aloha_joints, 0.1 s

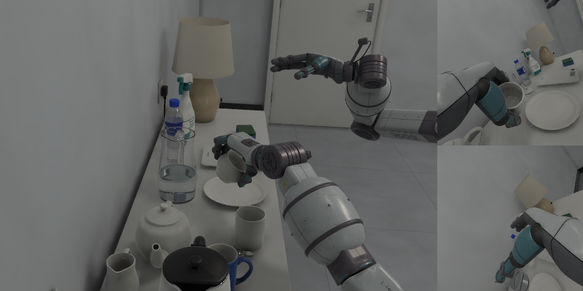R joints 87 58 -18 141 21 -94 139, 696 -304 385, 91 40 -14, 40 -92 -2, 119, tips 21 -14 152, 30 130 154, 6 130 155. L joints 99 31 -49 102 64 -49 10, 847 -68 165, 28 -47 -83, -57 62 -54, 80, tips 21 -7 153, 30 -108 155, 6 -107 155. Torso joints 258. Camera 871 1136 765, 1 -91 -41, -100 -4 5
[1.729, 0.535, -0.847, 1.773, 1.122, -0.847, 0.179, 0.67, 0.021, -0.007, 0.153, 0.030, -0.108, 0.155, 0.006, -0.107, 0.155, 1.511, 1.007, -0.319, 2.466, 0.374, -1.635, 2.420, 1.00, 0.021, -0.014, 0.152, 0.030, 0.130, 0.154, 0.006, 0.130, 0.155, 0.258]

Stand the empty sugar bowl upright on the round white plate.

[1.710, 0.486, -0.841, 1.789, 0.973, -0.916, 0.425, 0.54, 0.022, -0.041, 0.150, 0.028, -0.086, 0.153, 0.007, -0.097, 0.154, 1.510, 1.007, -0.318, 2.467, 0.375, -1.634, 2.421, 1.00, 0.021, -0.014, 0.152, 0.030, 0.130, 0.154, 0.006, 0.130, 0.155, 0.259]
